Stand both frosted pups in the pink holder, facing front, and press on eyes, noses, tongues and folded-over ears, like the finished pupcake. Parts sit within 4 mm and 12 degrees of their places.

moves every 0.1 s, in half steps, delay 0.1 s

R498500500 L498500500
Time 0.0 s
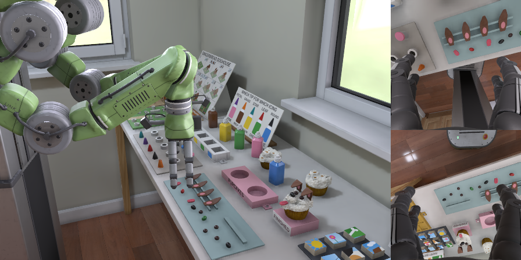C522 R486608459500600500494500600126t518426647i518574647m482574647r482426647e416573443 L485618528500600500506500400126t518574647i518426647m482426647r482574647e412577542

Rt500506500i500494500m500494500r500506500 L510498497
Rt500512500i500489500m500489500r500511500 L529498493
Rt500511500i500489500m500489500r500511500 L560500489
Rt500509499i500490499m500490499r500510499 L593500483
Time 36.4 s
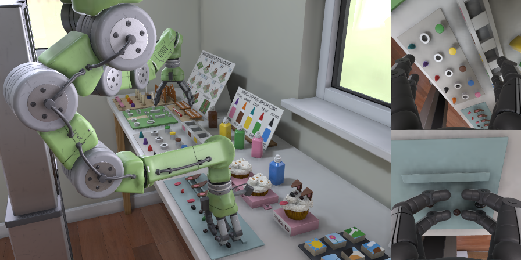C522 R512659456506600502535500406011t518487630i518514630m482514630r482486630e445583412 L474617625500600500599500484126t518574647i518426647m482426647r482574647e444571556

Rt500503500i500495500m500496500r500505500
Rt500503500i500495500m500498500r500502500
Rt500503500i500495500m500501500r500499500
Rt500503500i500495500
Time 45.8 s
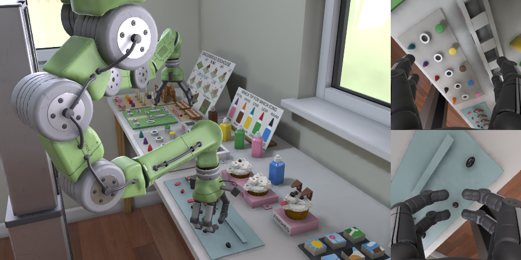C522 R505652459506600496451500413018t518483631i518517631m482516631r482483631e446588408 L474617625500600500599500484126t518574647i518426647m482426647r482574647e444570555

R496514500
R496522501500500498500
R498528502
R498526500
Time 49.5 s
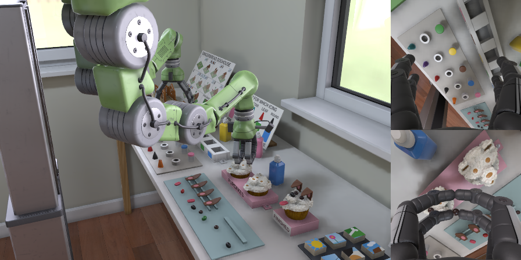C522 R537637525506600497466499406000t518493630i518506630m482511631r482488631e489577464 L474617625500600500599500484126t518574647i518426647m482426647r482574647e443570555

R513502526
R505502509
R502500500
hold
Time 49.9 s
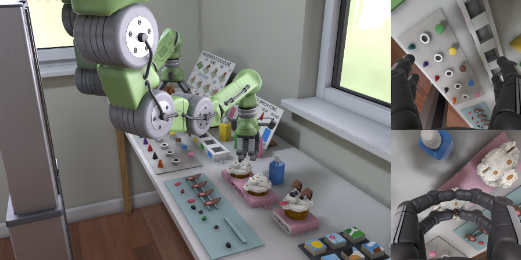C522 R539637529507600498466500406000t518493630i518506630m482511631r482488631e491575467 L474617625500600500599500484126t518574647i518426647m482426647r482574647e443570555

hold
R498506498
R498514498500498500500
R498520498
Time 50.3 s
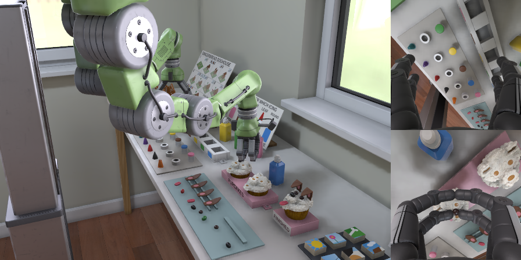C522 R539639529507600498467500406000t518493630i518506630m482511631r482488631e491576467 L474617625500600500599500484126t518574647i518426647m482426647r482574647e443570555

R497526496
R497522496
R499516496m500497498
Rt500499500i500501499m500499499r500502499
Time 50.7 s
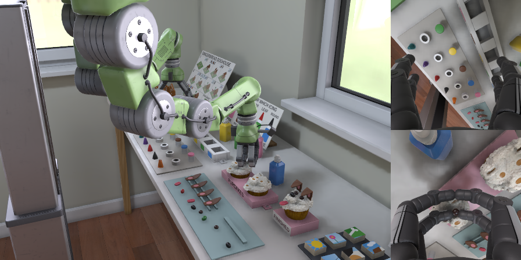C522 R539644529507600498467500406000t518493630i518506630m482511630r482488630e491577467 L474617625500600500599500484126t518574647i518426647m482426647r482574647e443570555

Rt500495500i500506500m500502500r500498500
Rt500492500i500509500m500504500r500496500
Ri500509500m500505500
Ri500506500r500496500
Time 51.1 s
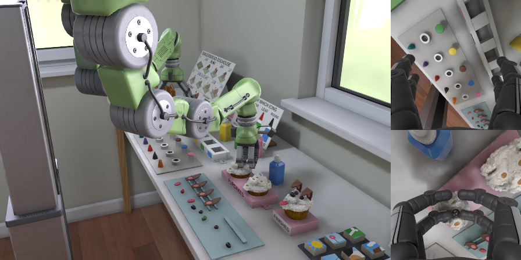C522 R539644529507600498467500406012t518486630i518513630m482514630r482486630e491578467 L474617625500600500599500484126t518574647i518426647m482426647r482574647e443570555

hold
hold
Rr500500501
R498490498m500499500
R498484498t500503500i500498500m500497500r500502500
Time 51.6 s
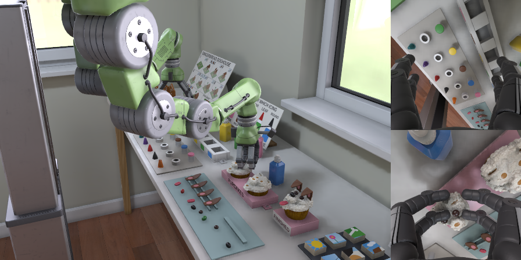C522 R539644529507600498467500406016t518484630i518516630m482517630r482483631e491577467 L474617625500600500599500484126t518574647i518426647m482426647r482574647e443570555

R500486498501500504500t500505500i500496500m500495500r500505499
R500492498503500506500i500496500m500495500r500505499
R500494496503500508500t500503500i500496500m500495500r500505500
R500496496503500508500t500503500i500496500m500495500r500504500
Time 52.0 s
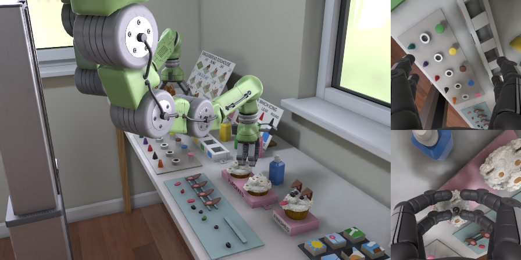C522 R539642529503600499467500406008t518489630i518513630m482512630r482487630e492576467 L474617625500600500599500484126t518574647i518426647m482426647r482574647e443570555

R500500498t500503500i500496500m500495500r500504500
R498506498t500503500i500496500m500495500r500505500
R499508496t500504500i500495500m500496500r500505500
R499506496t500504500i500495500r500504500
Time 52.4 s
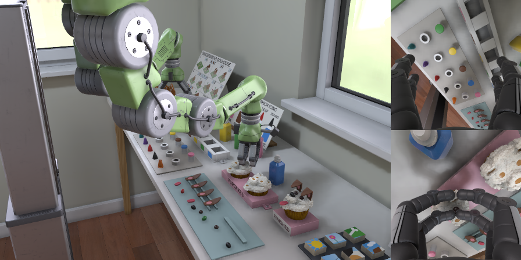C522 R539643529500600500467500406000t518493631i518508630m482506631r482492631e493576467 L474617625500600500599500484126t518574647i518426647m482426647r482574647e443570555

R499504496t500501499i500498499m500497499r500503499
Rt500501498i500497498m500495498r500504498
Rt500502498
Ri500497498r500504498
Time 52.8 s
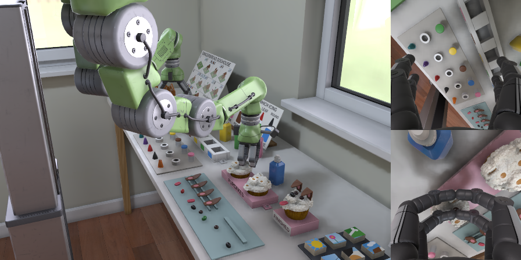C522 R539643529500600500467500406000t518494630i518507630m482506631r482493631e493576467 L474617625500600500599500484126t518574647i518426647m482426647r482574647e443570555

hold
R499494496
R497486494500502500500
R492480483500506500500i500497499
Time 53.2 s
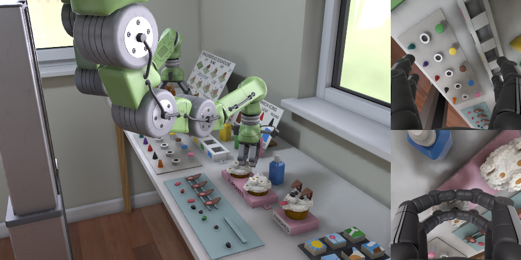C522 R539642529500600500466500406000t518494630i518506630m482505631r482493631e493576466 L474617625500600500599500484126t518574647i518426647m482426647r482574647e443570555

R486480466500510500500t500501499m500496498r500503498
R477486445500516498500t500499500i500500499m500500499r500500499
R469494424498522498500t500493500i500506500m500507499r500494499
R463500411498524498500t500490501i500510500m500512500r500490500
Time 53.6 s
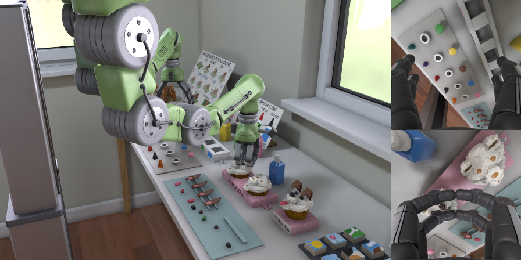C522 R535639518501600500456501410000t518491630i518508630m482507630r482491630e487581456 L474617625500600500599500484126t518574647i518426647m482426647r482574647e443570555

R459500404498528498500t500492500
R458500402496528500500
R459500404496528500500m500502500r500498500
R459502404496528500500
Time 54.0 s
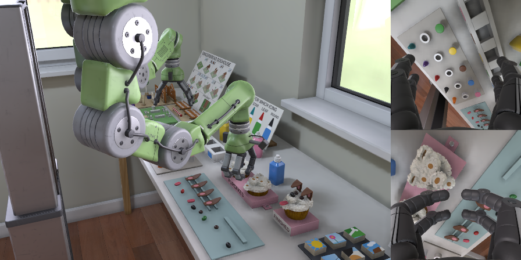C522 R526639498503600499439501421017t518484630i518516630m482517631r482483631e475587440 L474617625500600500599500484126t518574647i518426647m482426647r482574647e443570555

R460502402496530500500r500501500
R460502402496530500500
R460506402496528500500
R461520407496526500500
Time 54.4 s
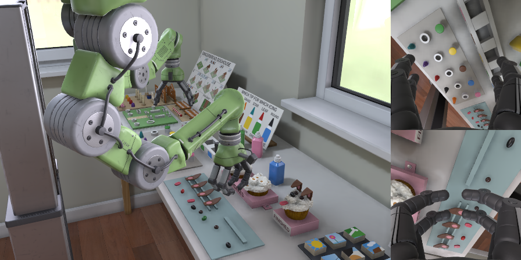C522 R518639477504600497423501436017t518483630i518516630m482517631r482484631e462589424 L474617625500600500599500484126t518574647i518426647m482426647r482574647e443570555

R464536413496526500500
R470544432496520500500
R480546453498514500500
R489538474
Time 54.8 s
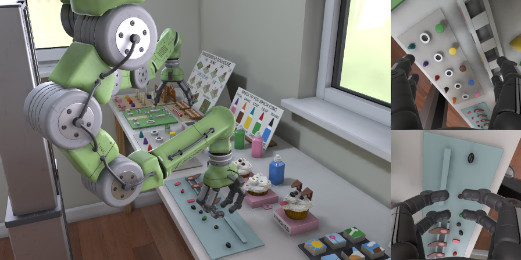C522 R512648463503600495414500448017t518483630i518516630m482517631r482484630e452591415 L474617625500600500599500484126t518574647i518426647m482426647r482574647e443570556

R495528489498502500500
R499512496
R498504498
hold
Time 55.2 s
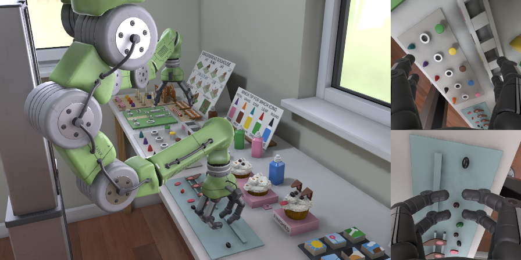C522 R511652462503600494414500449017t518483630i518516630m482517631r482484630e451592414 L474617625500600500599500484126t518574647i518426647m482426647r482574647e444570555

hold
R498506498
R498514500
R498524502
R496528501
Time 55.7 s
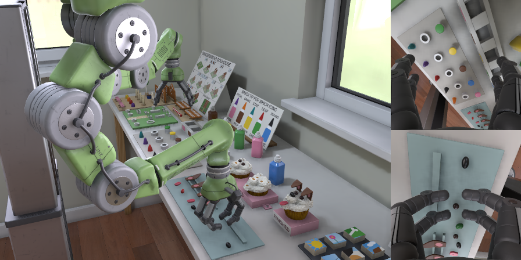C522 R511654462503600494414500449017t518483630i518516630m482517631r482484630e452592414 L474617625500600500599500484126t518574647i518426647m482426647r482574647e443570555

R496526500
R498518498502500498500t500503500i500498500m500497500r500503500
R500510498t500505500i500495500m500495500r500505500
R498506498m500495500r500505500
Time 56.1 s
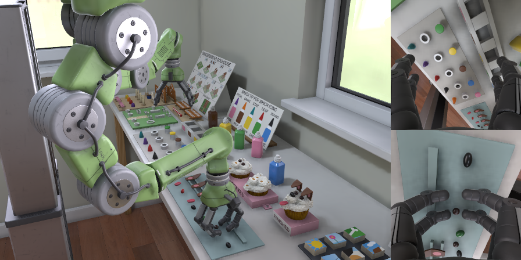C522 R511659462504600494414501449015t518485630i518516630m482515631r482485630e451594414 L474617625500600500599500484126t518574647i518426647m482426647r482574647e443570555

Rt500504500i500495500m500495500r500505500
Ri500495500m500495500r500505500
Rt500503500i500495500m500498500r500501500
Rt500503500i500495500m500500499r500500499
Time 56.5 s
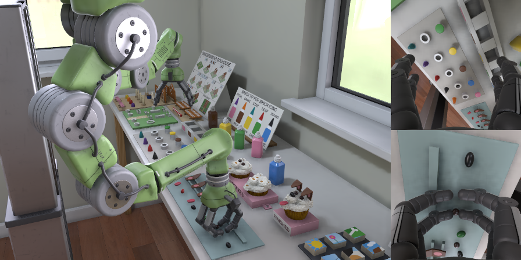C522 R511659463505600495414502449004t518490630i518509630m482511631r482488631e451594414 L474617625500600500599500484126t518574647i518426647m482426647r482574647e444570555

Rt500504500i500495500m500500499
Rt500504500i500497500
Rt500502500i500499500r500500501
Rt500500498i500497497m500497498r500503499
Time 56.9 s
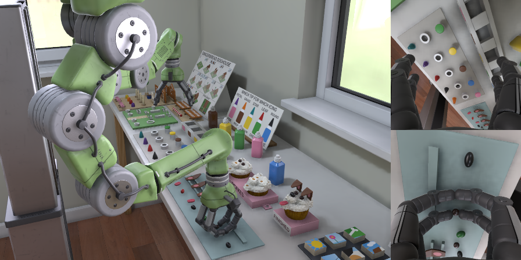C522 R511659462505600495414501449000t518493631i518506631m482511630r482487630e451594414 L474617625500600500599500484126t518574647i518426647m482426647r482574647e444570555

hold
Rt500501499i500496498m500496499r500504499
hold
hold
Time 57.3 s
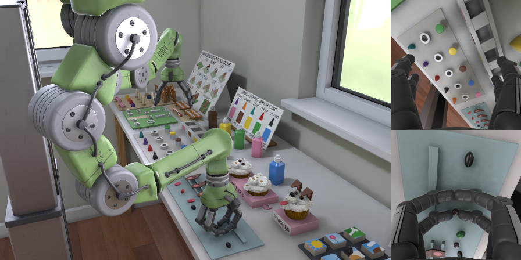C522 R511659462505600495414501449000t518492630i518505630m482511630r482487630e451594414 L474617625500600500599500484126t518574647i518426647m482426647r482574647e444570555

R497502496
R497498496
R499492496
R500484498
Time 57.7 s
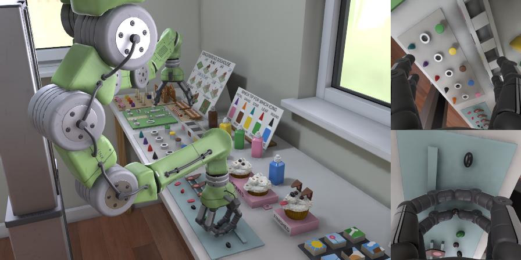C522 R511658462504600495414501449000t518492630i518505630m482511631r482487631e451593414 L474617625500600500599500484126t518574647i518426647m482426647r482574647e444570555

R502468502500494500500
R505456509500486500500
R515446522500470500500
R526442537500454500500
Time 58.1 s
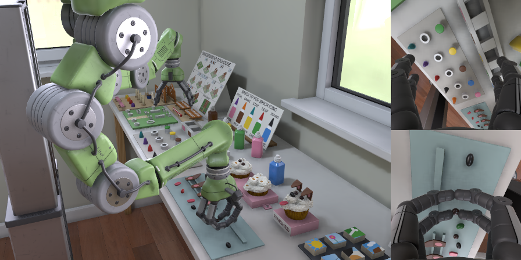C522 R512651464505600495418501443000t518492630i518505630m482511631r482487631e453591415 L474617625500600500599500484126t518574647i518426647m482426647r482574647e443570555

R536444553500438502500
R543448562498426500500
R547458564500420500500
R547470564500418500500
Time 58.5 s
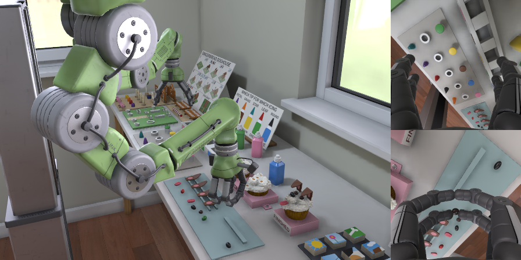C522 R520640476506600497454500411000t518492630i518505630m482511631r482487631e464587425 L474617625500600500599500484126t518574647i518426647m482426647r482574647e444570555

R545484564500418500500
R545494564502418498500
R545498564502418498500
R545498564502418500500
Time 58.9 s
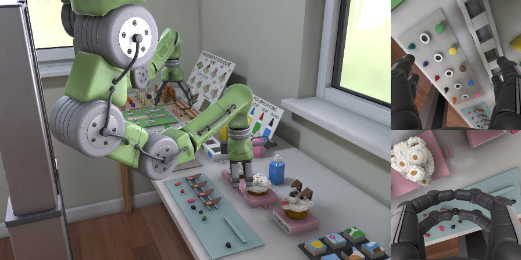C522 R530637491507600501514500401000t518492630i518505630m482511631r482487631e474584437 L474617625500600500599500484126t518574647i518426647m482426647r482574647e443570555

R547498564502418500500
R547500564502420498500
R541502557502428498500
R536502551502436498500
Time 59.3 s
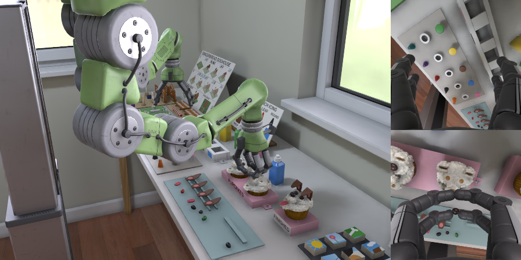C522 R540637505505600504567500426000t518492630i518505630m482511631r482487631e485579448 L474617625500600500599500484126t518574647i518426647m482426647r482574647e443570555

R526502535502454498500
R514502520502472500500
R505500507502486500500
hold
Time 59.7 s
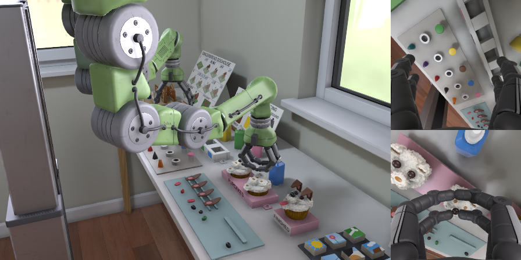C522 R545637513503600505587500450000t518492630i518505630m482511631r482487631e490577453 L474617625500600500599500484126t518574647i518426647m482426647r482574647e443570555

hold
R498500498
hold
Ri500498498
